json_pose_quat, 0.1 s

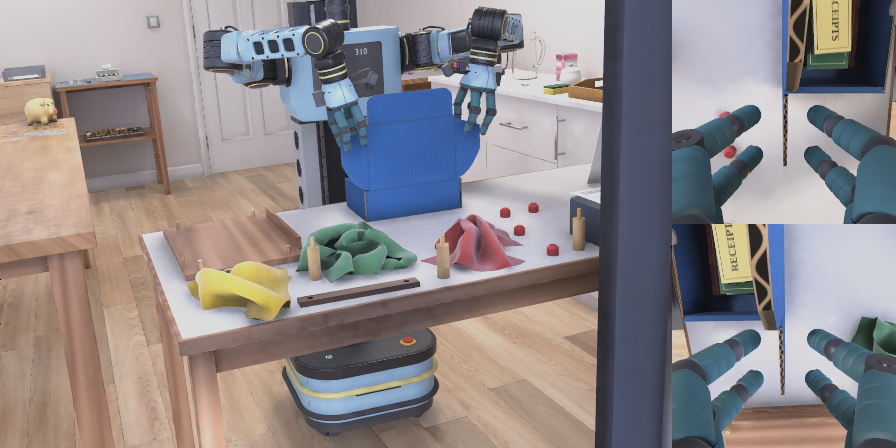R 564 -136 186, -2 21 -98, 100 -2 -2, 34, tips 19 -25 131, 19 25 131, -19 25 131, -19 -25 131. L 565 140 186, -2 -21 -98, -100 1 2, 34, tips 19 25 131, 19 -25 131, -19 -25 131, -19 25 131. Base. Camera 2155 -608 491, -93 25 -28, 28 96 -7
{"right": {"position": [0.564, -0.136, 0.186], "rotation": [0.082, -0.709, -0.697, -0.068], "gripper": 0.034, "thumb": [0.019, -0.025, 0.131], "index": [0.019, 0.025, 0.131], "middle": [-0.019, 0.025, 0.131], "ring": [-0.019, -0.025, 0.131]}, "left": {"position": [0.565, 0.140, 0.186], "rotation": [0.084, 0.699, -0.707, 0.067], "gripper": 0.034, "thumb": [0.019, 0.025, 0.131], "index": [0.019, -0.025, 0.131], "middle": [-0.019, -0.025, 0.131], "ring": [-0.019, 0.025, 0.131]}, "base": [0.000, 0.000, 0.000]}

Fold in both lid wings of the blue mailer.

{"right": {"gripper": 0.024, "thumb": [0.019, -0.020, 0.131], "index": [0.019, 0.021, 0.131], "middle": [-0.019, 0.021, 0.131], "ring": [-0.019, -0.021, 0.131]}, "left": {"position": [0.565, 0.140, 0.187], "gripper": 0.024, "thumb": [0.019, 0.021, 0.131], "index": [0.019, -0.020, 0.131], "middle": [-0.019, -0.021, 0.131], "ring": [-0.019, 0.020, 0.131]}}
